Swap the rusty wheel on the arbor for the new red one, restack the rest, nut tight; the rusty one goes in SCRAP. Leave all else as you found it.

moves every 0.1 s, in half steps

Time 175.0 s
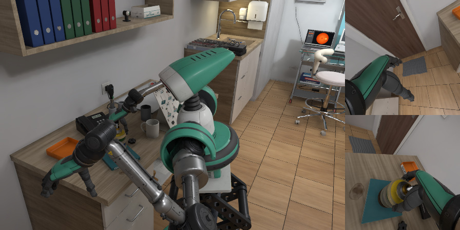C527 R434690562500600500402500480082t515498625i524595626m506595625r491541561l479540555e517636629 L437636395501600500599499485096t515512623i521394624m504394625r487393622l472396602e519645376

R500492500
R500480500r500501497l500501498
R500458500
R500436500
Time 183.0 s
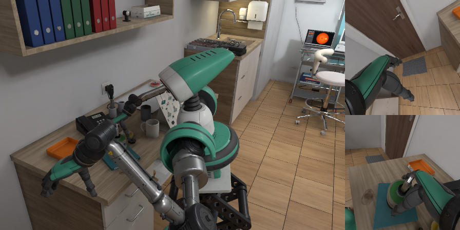C527 R434698562507594466402500480096t515488623i523602626m506607625r490540566l478539560e525641631 L437636395501600500599499485096t515512623i521394624m504394625r487393622l472396602e518645376

Rt500505501i500497500m500494500
Rt500510501i500491500m500488500
Rt500508501m500487500
Rt500505500i500507498m500495500
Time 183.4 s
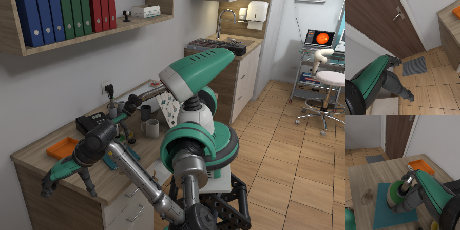C527 R434698562507594467402500480085t515495624i523595626m506596625r490540566l478539560e525641631 L437636395501600500599499485096t515512623i521394624m504394625r487393622l472396602e518645376

Rt500507501i500503500m500498500
Rt500520502i500494501m500492500r500500498l501501498
Rt501532500i499484502m500485499r500500497
Rt501535499i499485501m500481499r500500497l501500497
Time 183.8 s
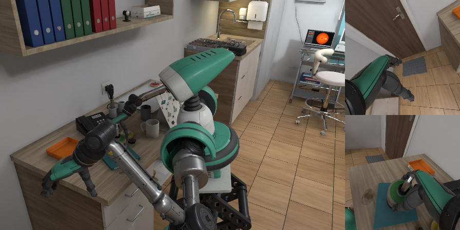C527 R435698562507594467402500480082t515499625i524595626m506596625r490540563l479540557e525641631 L437636395501600500599499485096t515512623i521394624m504394625r487393622l472396602e518645376

Rt501535498i499485501m500480499r500500497l500500498
Ri499486501r500500497l500500498
Rt501534498i499487501r500500497l501500498
Rt501533499m500481499r500500497l501501498
R500492500
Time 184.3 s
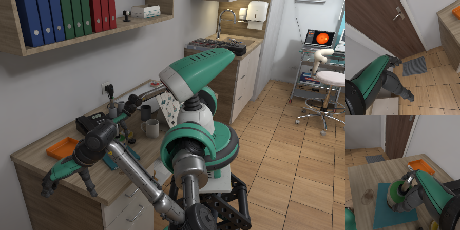C527 R435698562507594467402500480081t516499625i524595626m506596625r490540560l479540554e525641631 L437636395501600500599499485096t515512623i521394624m504394625r487393622l472396602e518645376

R500480500t500532499i499488501m500482499r500501497l500500498
R500458500
R500438500l500500498
R500422500
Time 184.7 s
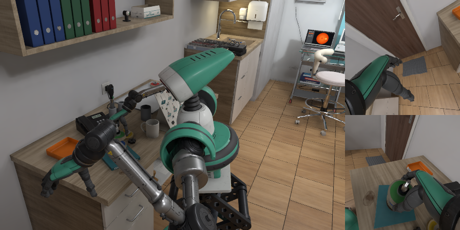C527 R434691562507594467402500480082t515499625i524595626m506596625r490541557l479540552e526640631 L437636395501600500599499485096t515512623i521394624m504394625r487393622l472396602e518645376

R501412501t501532499r499501499l500501499
R501412501
R500418500
R501430499r500502499l500501499
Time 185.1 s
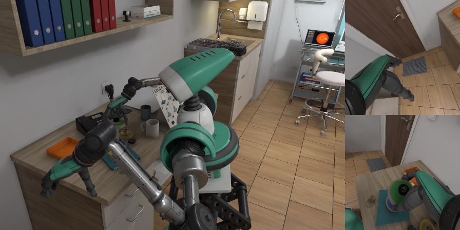C527 R434673562507594466402500480081t515499625i524595626m506596625r490542556l478541551e525637631 L437636395501600500599499485096t515512623i521394624m504394625r487393622l472396602e518645376

R501448499
R500470500
R500486500
hold
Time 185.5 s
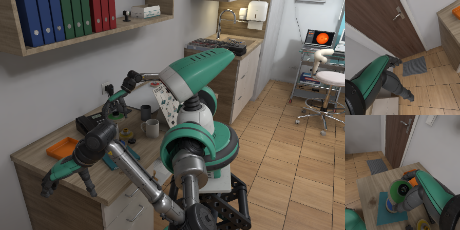C527 R434665562507594466402500480081t515499625i524595626m506596625r490543555l478542550e524636631 L436636395501600500599499485096t515512623i521394624m504394625r487393622l472396602e518645376

hold
R494498484e485490498
R487498465500502500500e471486494
R478504444500504500500e452484489
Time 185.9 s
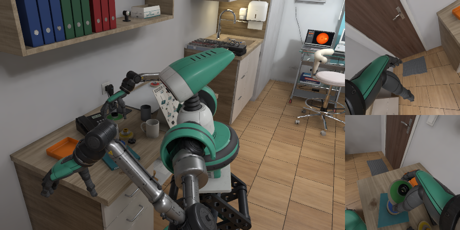C527 R433665558507594466402500481081t515499625i524595626m506596625r490543555l478542550e521634630 L437636396501600500599499485096t515512623i521394624m504394625r487393622l472396602e518645376

R473516429500506500500
R471534427500510500500
R473552432500514500500
R477570442500516500500
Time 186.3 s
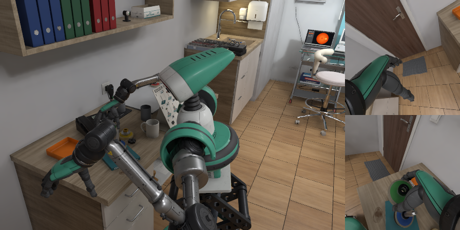C527 R427673543505594466401501487081t515499625i524595626m506596625r490543555l478542550e507632626 L436636395501600500599499485096t515512623i521394624m504394625r487393622l472396602e519645376

R481582450500518500500
R484590453499518501500
R482592454500518503500e445526469
R482594454501518501500t502531499e441530462
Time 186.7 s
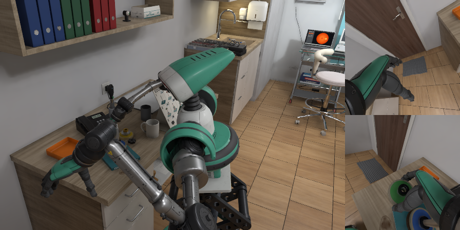C527 R422692532500594466400500500081t515499625i524595626m506596625r490543555l478542550e495637620 L437636396501600500599499485096t515512623i521394624m504394625r487393622l472396602e519645376

R482592454500518500500e442540458
R483594458500518500500e448548458
R485590463501518501500
R491582476
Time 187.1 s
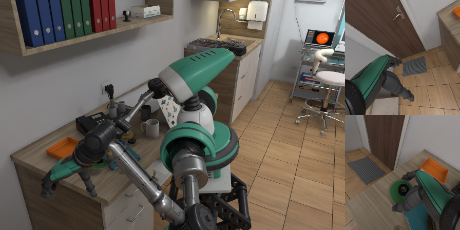C527 R419713523496594466401501513081t515499625i524595626m506596625r490543555l478542550e483647610 L436636395501600500599499485096t515512623i521394624m504394625r487393622l472396602e518645376

R496570490499504501500
R500554500
R500536503
hold
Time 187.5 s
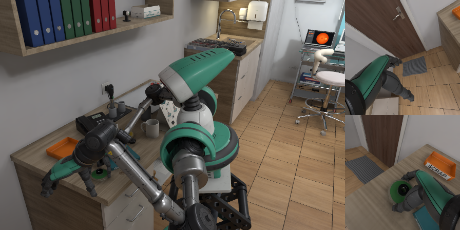C527 R418725521495594466401500514081t515499625i524595626m506596625r490543555l478542550e482654608 L437636396501600500599499485096t515512623i521394624m504394625r487393622l472396602e518645376

R501506501t502531499m500484499
R501506501m500483499
hold
R501508501t501523501i499491501m500487500
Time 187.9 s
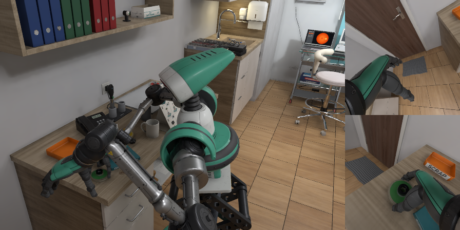C527 R418725521494594466401499515081t516499625i524595626m507596625r490543555l478542550e482654608 L437636395501600500599499485096t515512623i521394624m504394625r487393622l472396602e518645376

Rt500508501i500497501m500496501
Rt500499500i500501500m500501500
R500506500i500501500m500502500
R500506500t500499500i500502500m500502500
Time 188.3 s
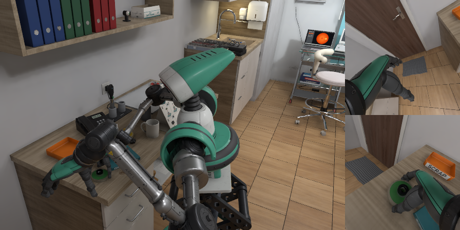C527 R418725521494594466401499515085t515496624i524596626m507596624r490543555l478542550e482654608 L437636395501600500599499485096t515512623i521394624m504394625r487393622l472396602e518645376

Rt500499500i500502500m499503500
Rt500495500i500506499m499508501r500499501l500499501
R500506500500500497500t500492499i500507499m499512501r500497503l501497503
Rt500495499m499513501r500499505l500499504
Ri500503499m498510500r500499504l500500505
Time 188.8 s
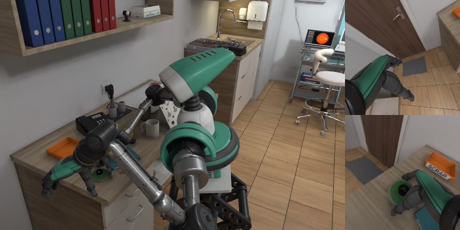C527 R418725521494594466401499515096t515488623i524603625m507606625r490541559l478540553e482654607 L437636395501600500599499485096t515512623i521394624m504394625r487393622l472396602e518645376

R500506503m498506500r500499506l501499505
Rr500499505l501499504
Rm498501500r500500504
Rm498500500r500500502l500500501
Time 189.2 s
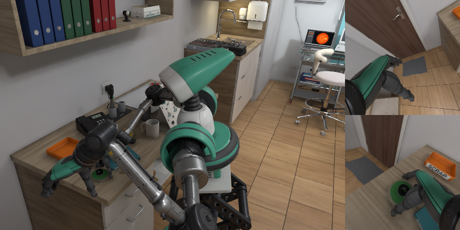C527 R418725521494594466401499514096t515488623i524606624m507611625r490540565l478539559e482654607 L437636395501600500599499485096t515512623i521394624m504394625r487393622l472396602e518645376

R500502503m498499500
R500488503m497498500
R501468501m498497500
R501438501m500497500l501500501
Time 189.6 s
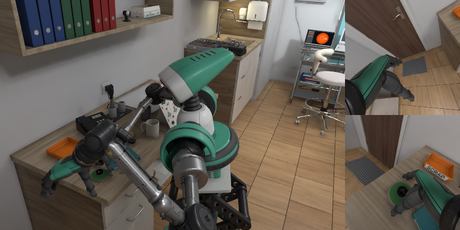C527 R418720521495594466401500515096t515488623i524606624m505608625r490540566l478539559e482653608 L436636395501600500599499485096t515512623i521394624m504394625r487393622l472396602e518645376

R501416501m501498500
R503404500m501498500e504446510
R503400500
R501402504
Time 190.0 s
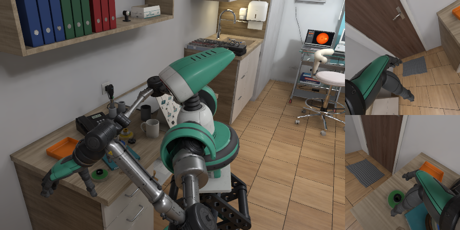C527 R418699521494594466401500515096t515488623i524606624m506606625r490540566l479539560e483642610 L437636395501600500599499485096t515512623i521394624m504394625r487393622l472396602e519645376

R505408509
R510418520
R514430533500498500500
R518444546500490500500
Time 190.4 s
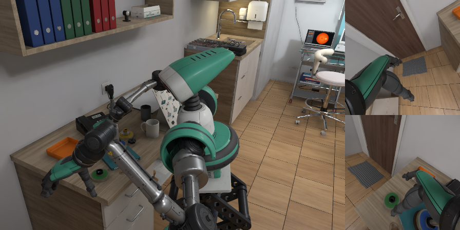C527 R420682527495594466401500514096t515488623i524606624m506606625r490540566l479539560e488635615 L437636395501600500599499485096t515512623i521394624m504394625r487393622l472396602e519645376

R522458556500480500500
R527472568500476500500
R530482581500476500500
R534492588500476500500
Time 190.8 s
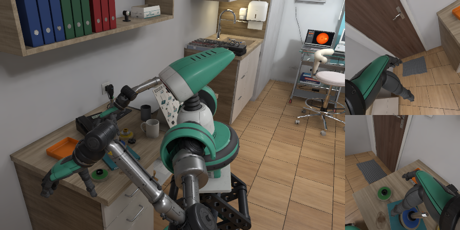C527 R427677543501594466400500497096t515488623i524606624m506606625r490540566l479539560e504635625 L437636395501600500599499485096t515512623i521394624m504394625r487393622l472396602e519645376

R536500589500476500500
R532514579500478500500
R525528566500480500500
R516544547501486499500
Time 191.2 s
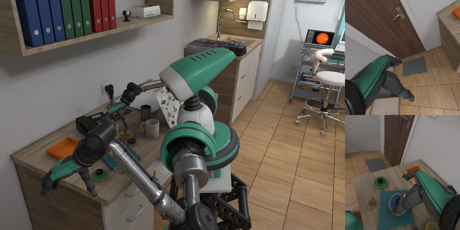C527 R433681559506594466402499481096t515488623i524606624m506606625r490540566l479539560e522638631 L437636395501600500599499485096t515512623i521394624m504394625r487393622l472396602e519645376

R510556532
R505568517
R503578506
R501578501
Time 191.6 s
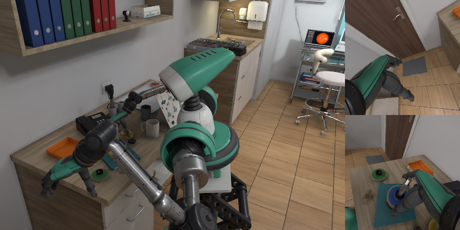C527 R435697562507594467402500480096t515488623i524606624m506606625r490540566l479539560e525641631 L437636395501600500599499485096t515512623i521394624m504394625r487393622l472396602e519645376

R500568500e492506500
R500550500
R500530500
R500516500
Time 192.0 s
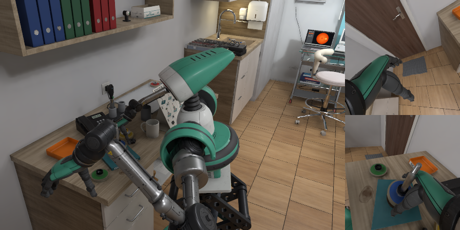C527 R435707562507594467402500480096t515488623i524606624m506606625r490540566l479539560e524643631 L437636395501600500599499485096t515512623i521394624m504394625r487393622l472396602e519645376

hold
hold
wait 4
R500500500t500505501i500494501m500493500
Rt500511501i500489501m500488500
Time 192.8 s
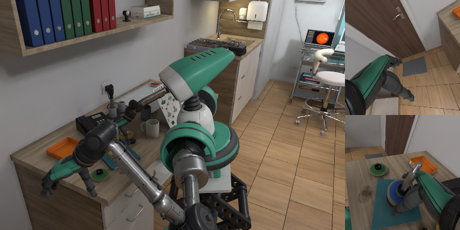C527 R435707562507594467402500480095t515492624i524601625m506602625r490540566l479539560e523643631 L437636395501600500599499485096t515512623i521394624m504394625r487393622l472396602e519645376

Rt500507501i500489501m501488501
Rt500505500i500496500m501494500
Rt500507501m500497500
Rt500521502i499493501m500492500r500501498l500500498
Rt501532500i499486501m500485499r500500497l500500497
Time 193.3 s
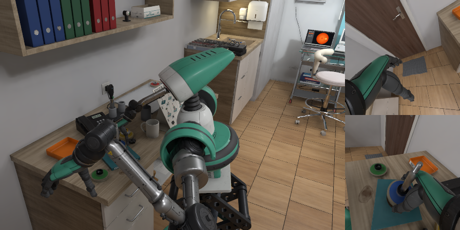C527 R435707562507594467402500480083t515497624i524595626m506596625r490540565l479539559e523643631 L437636395501600500599499485096t515512623i521394624m504394625r487393622l472396602e519645376

Rt501532500i499485501m500484499r500500497
Rt501531499m500483499r500500497l501500497
Rt501530499r500500497
Rm500484499r500500497l501501498
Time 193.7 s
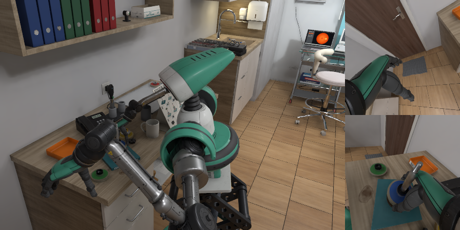C527 R435707562507594467402500480082t515499625i524595626m506596625r490540561l479539556e523643631 L437636395501600500599499485096t515512623i521394624m504394625r487393622l472396602e519645376

Rt501529500r500500497l500500498
R500492500t501528500i498486501m500485499l500500498
R500480500t501527500i498487501r500501497l500500498
R500458500499500501500
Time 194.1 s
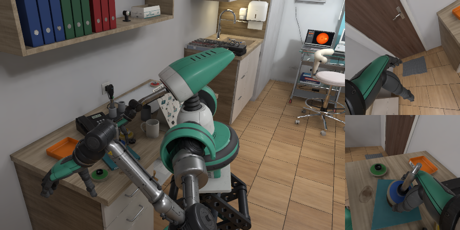C527 R435706562507594467402500480082t515499625i524595626m506596625r490540558l479540553e524643631 L436636395501600500599499485096t515512623i521394624m504394625r487393622l472396602e519645376

R501438499
R503422500t501526500i499487501r499501499l500501499
R501414501
R500412500r500501499l500501499
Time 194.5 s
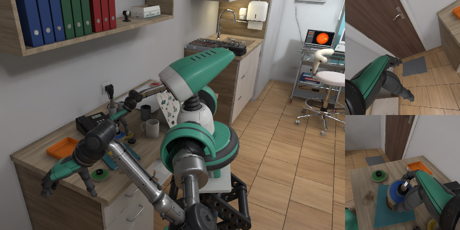C527 R435690562506594466402500480082t515499625i524595626m506596625r490541557l478541552e526640631 L437636395501600500599499485096t515512623i521394624m504394625r487393622l472396602e519645376

R501412499m500486499r500502499l500501499
R503416500
R501420499
R500432500
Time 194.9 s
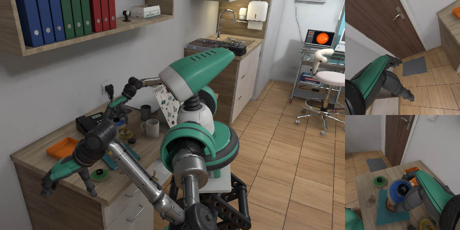C527 R435672562506594466402500480082t515499625i524595626m506596625r490543556l478542551e526637631 L437636396501600500599499485096t515512623i521394624m504394625r487393622l472396602e519645376

R500450500
R500468500
hold
hold
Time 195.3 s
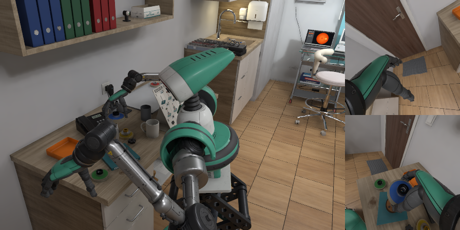C527 R435665562507594466402500480082t515499625i524595626m506596625r490543556l478542551e525636631 L436636395501600500599499485096t515512623i521394624m504394625r487393622l472396602e519645376

hold
R491498517
R480498535500502500500
R469502555e499494501
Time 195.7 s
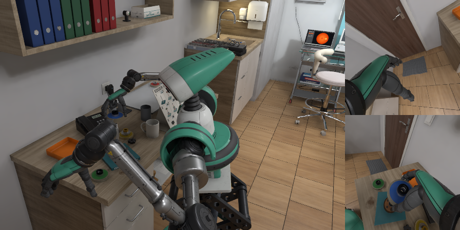C527 R432665566506594466402500481082t515499625i524595626m506596625r490543556l478542551e525636631 L437636395501600500599499485096t515512623i521394624m504394625r487393622l472396602e519645376

R460510569500504500500
R459522573500506500500
R463538566500508500500
R468554557501514501500
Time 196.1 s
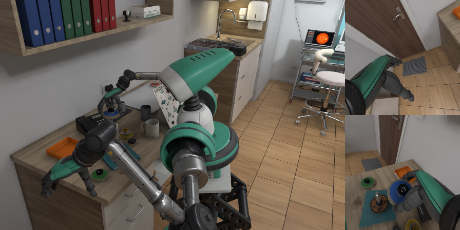C527 R424671581506594466401501485082t515499625i524595626m506596625r490543556l478542551e524637631 L436636396501600500599499485096t515512623i521394624m504394625r487393622l472396602e518645376

R472568547501518501500
R480584537500520500500
R485594530500520500500
R488600525501520501500
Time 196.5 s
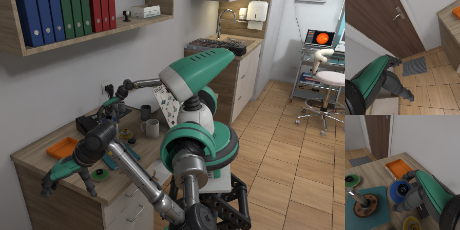C527 R419689590501594465400501498082t515499625i524595626m506596625r490543556l478542551e524640631 L437636395501600500599499485096t515512623i521394624m504394625r487393622l472396602e518645376

R486602523501520501500
R488604522500520500500
R488600519500520500500e480512496
R492590512
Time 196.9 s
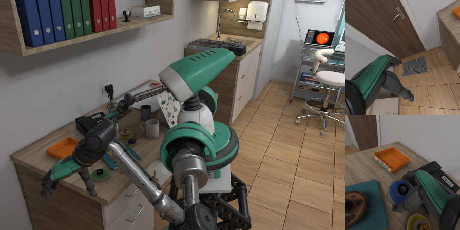C527 R416712595497594466401501513082t515499625i524595626m506596625r490543556l478542551e521644630 L436636396501600500599499485096t515512623i521394624m504394625r487393622l472396602e518645376

R497574506500506503500
R500556500
R501534499
R501514499
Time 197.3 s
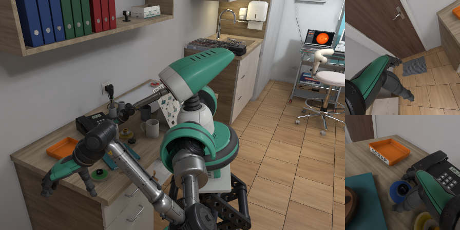C527 R415725595495594466401500515082t515499625i524595626m506596625r490543556l478542551e518647629 L436636396501600500599499485096t515512623i521394624m504394625r487393622l472396602e519645376

hold
Rt501525500m500486500
hold
R500502500t500518501i499491501m500489500
Rt500506501i500497501m500496500
Rt500499500i500501500m500501500
